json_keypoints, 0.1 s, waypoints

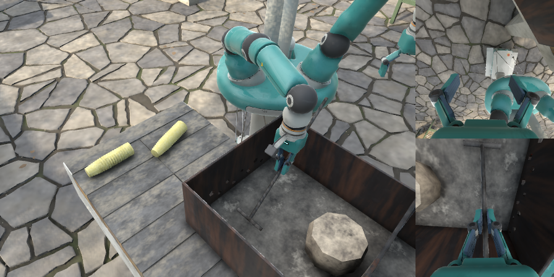R 649 -46 149, 8 -6 -100, -60 -80 0, 9. L 420 290 321, 0 0 -100, 0 -100 0, 96. Camera 1269 -205 864, -71 -6 -70, -8 100 -1
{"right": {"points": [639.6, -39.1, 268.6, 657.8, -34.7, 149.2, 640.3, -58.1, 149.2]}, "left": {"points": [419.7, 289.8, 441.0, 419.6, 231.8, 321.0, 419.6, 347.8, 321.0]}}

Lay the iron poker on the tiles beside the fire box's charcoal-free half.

{"right": {"points": [639.5, -39.4, 273.1, 654.7, -38.8, 153.6, 642.8, -54.8, 153.7]}, "left": {"points": [419.6, 289.8, 440.9, 419.6, 231.8, 320.9, 419.5, 347.8, 320.9]}}
